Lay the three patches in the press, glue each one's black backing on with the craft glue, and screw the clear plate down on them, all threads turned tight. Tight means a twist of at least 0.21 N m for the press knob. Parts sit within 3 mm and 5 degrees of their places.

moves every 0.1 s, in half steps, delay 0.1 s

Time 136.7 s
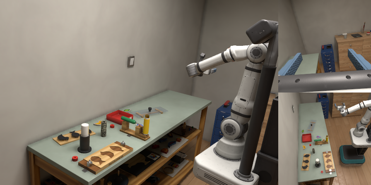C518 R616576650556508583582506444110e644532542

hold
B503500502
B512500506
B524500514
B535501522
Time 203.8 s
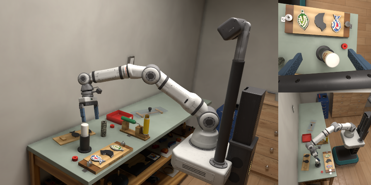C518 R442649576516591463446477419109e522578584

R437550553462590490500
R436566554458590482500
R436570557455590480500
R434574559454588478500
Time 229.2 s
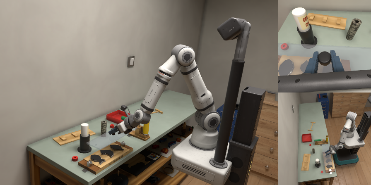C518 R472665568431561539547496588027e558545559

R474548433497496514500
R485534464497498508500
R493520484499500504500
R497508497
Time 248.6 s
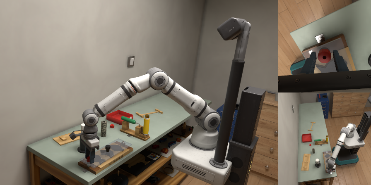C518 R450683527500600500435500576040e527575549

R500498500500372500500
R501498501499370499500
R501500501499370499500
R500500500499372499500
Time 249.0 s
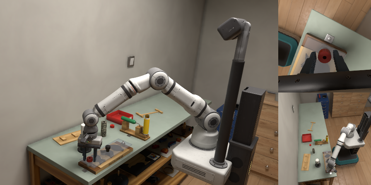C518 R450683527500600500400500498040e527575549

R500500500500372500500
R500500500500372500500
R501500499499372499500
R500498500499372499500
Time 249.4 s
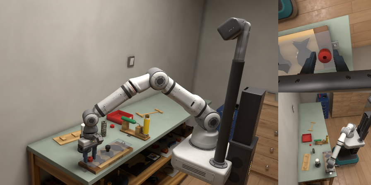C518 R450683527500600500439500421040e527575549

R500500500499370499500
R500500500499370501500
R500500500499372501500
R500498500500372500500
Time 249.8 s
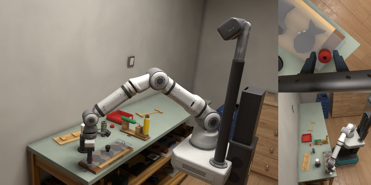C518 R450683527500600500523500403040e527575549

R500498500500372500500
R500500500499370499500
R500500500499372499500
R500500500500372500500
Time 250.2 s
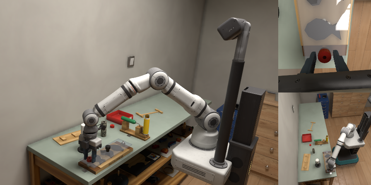C518 R450683527500600500590500456040e527575549

R501500499500372500500
R503498500500370500500
R500500500499370499500
R500500500497372500500
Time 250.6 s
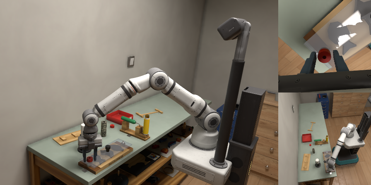C518 R451683527500600500591500542040e527575549

R500500500497372500500
R500498500499372501500
R500498500500394500485
R500500500500434500500
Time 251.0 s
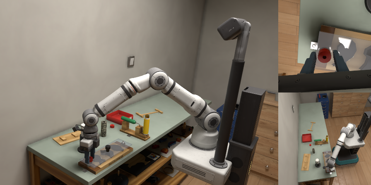C518 R450683527500600500525500597040e527575549

R500500500500470500500
R500500500500490500500
hold
hold
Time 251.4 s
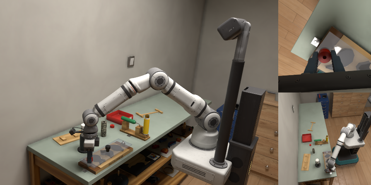C518 R450683527500600500494500600028e527575549

R500500500500550500500
R500500500500600500500
R500500500501628501500
R500500500501630501500
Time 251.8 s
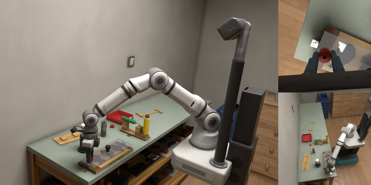C518 R450683527500600500525500597028e527575549

R500500500500630500500
R500500500501630499500
R500500500501630499500
R501500501501630499500
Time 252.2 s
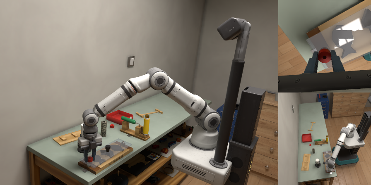C518 R450683527500600500591500541028e527575549

R501500501501630499500
R501500501501630499500
R501500501501630499500
R501500501501632499500
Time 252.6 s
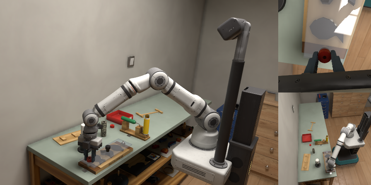C518 R450683527500600500589500454028e527575549

R501500501503632500500
R501500501503630500500
R501500501501630499500
R501500501500630500500
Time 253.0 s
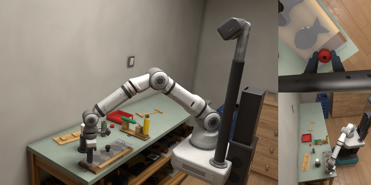C518 R450683527500600500519500402028e527575549

R501500501503630500500
R501500501503630500500
R501500501501630499500
R500500500500630500500
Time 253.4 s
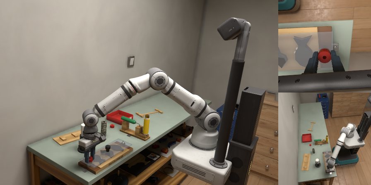C518 R450683527500600500435500424028e527575549

R500500500500630500500
R500500500501630499500
R500500500503632500500
R500500500503632500500
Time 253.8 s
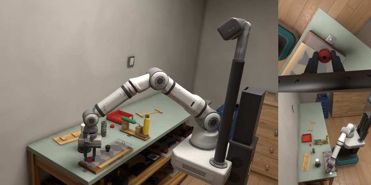C518 R450683527500600500400500503028e527575549

R500500500501630501500
R500500500501622501500
R500500500500580500500
R500500500500534500500
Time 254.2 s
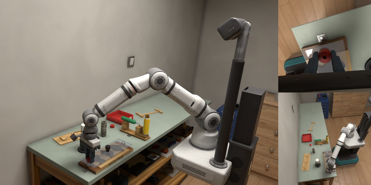C518 R450683527500600500439500579028e527575549

hold
hold
R500500500500500500512
hold
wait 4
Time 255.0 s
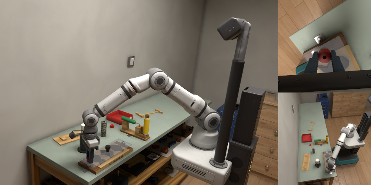C518 R450683527500600500452500588028e527575549

hold
hold
R500498500500492500500
R500498500500450500500
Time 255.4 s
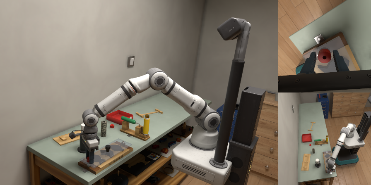C518 R450683527500600500452500588040e527575549

R500500500500404500500
R500500500500378500500
R501500499500372500500
R500498500499372499500
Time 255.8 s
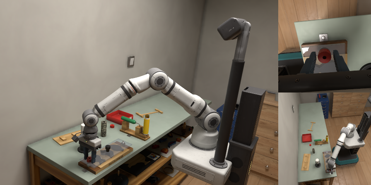C518 R450683527500600500414500551040e527575549

R500500500499372499500
R500500500497372500500
R503500500497372500500
R501498501500372500500
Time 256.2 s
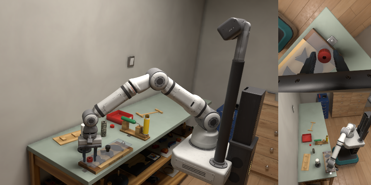C518 R450683527500600500406500465040e527575549

R500500500500372500500
R499500499500370500500
R500500500499370499500
R500500500499372499500
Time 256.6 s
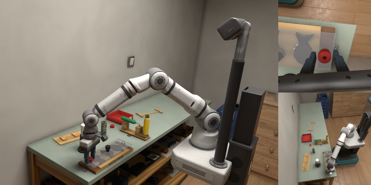C518 R450683527500600500468500405040e527575549

R500500500499372499500
R500498500499372501500
R501498501499372501500
R501500501500372500500
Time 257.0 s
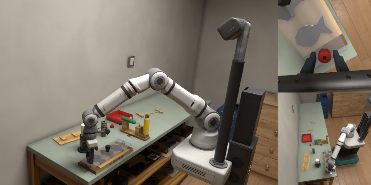C518 R450683527500600500553500415040e527575549

R500500500500370500500
R499500499500370500500
R500498500499372499500
R500500500499372499500
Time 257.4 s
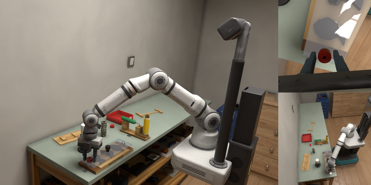C518 R450683527500600500599500488040e527575549

R500500500500372500500
R500500500499372501500
R501498499499372501500
R500500500499372499500
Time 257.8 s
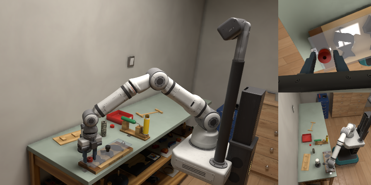C518 R450683527500600500572500569040e527575549

R500500500500378500485
R500500500500412500500
R500498500500452500500
R500498500500482500500
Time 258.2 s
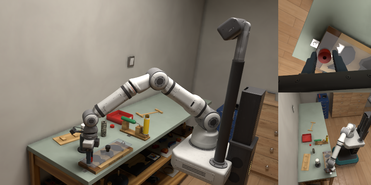C518 R450683527500600500502500600031e527575549

hold
hold
R500500500500550500500
R500500500500600500500
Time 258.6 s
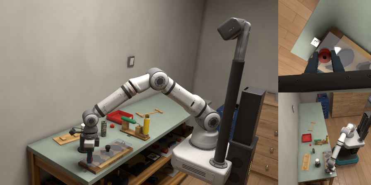C518 R450683527500600500493500600028e527575549

R500500500500628500500
R500500500500630500500
R500500500501630501500
R500500500501630501500
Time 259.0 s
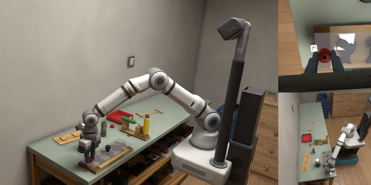C518 R450683527500600500564500577028e527575549

R500500500501630501500
R500500500500632500500
R501500501500632500500
R501500501500630500500
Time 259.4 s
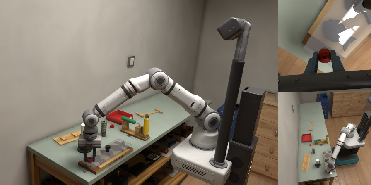C518 R450683527500600500600500497028e527575549

R501500501501630499500
R501500501501630499500
R501500501501630499500
R500500500500630500500
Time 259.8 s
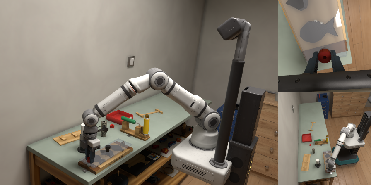C518 R450683527500600500560500420028e527575549

R500500500501630501500
R500500500503630500500
R500500500501630499500
R500500500500630500500
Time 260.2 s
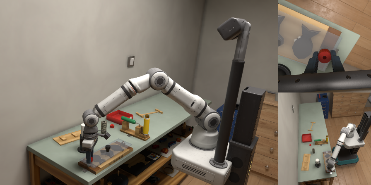C518 R450683527500600500475500403028e527575549

R500500500501630501500
R500500500501630501500
R500500500500632500500
R500500500500632500500
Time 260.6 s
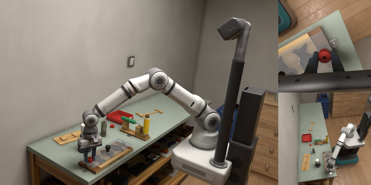C518 R450683527500600500409500459028e527575549

R500500500501630501500
R500500500503630500500
R500500500501630499500
R500500500500622500500
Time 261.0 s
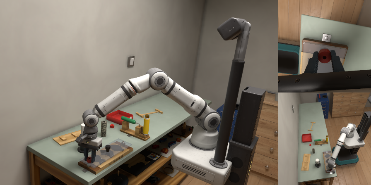C518 R450683527500600500411500546027e527575549

R500500500500580500500
R500500500500534500500
hold
hold
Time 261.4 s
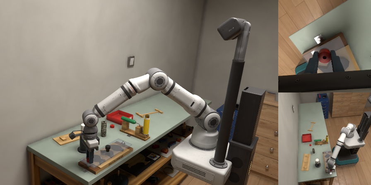C518 R450683527500600500451500587027e527575549

R500500500500500500512
hold
hold
hold
hold
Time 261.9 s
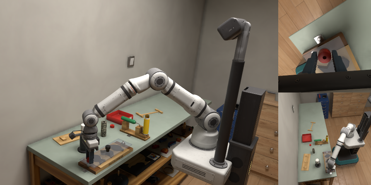C518 R450684527500600500452500588039e527576549

hold
R500498500500492500500
R500498500500452500500
R500498500500406500500
R501500499500378500500
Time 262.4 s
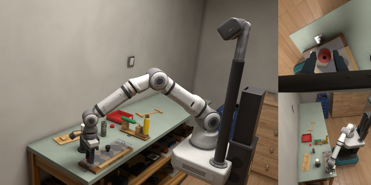C518 R450683527500600500442500581039e527575549

R501500499499372501500
R501500501497372500500
R500500503499374499500
R500500500500374500500
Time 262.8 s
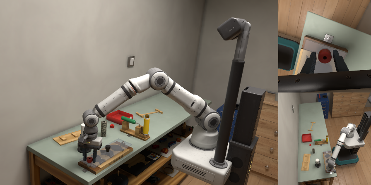C518 R451683527500600500400500509039e527575549

R500500497500372500500
R501498499500372500500
R500500500499372499500
R500500500499372499500
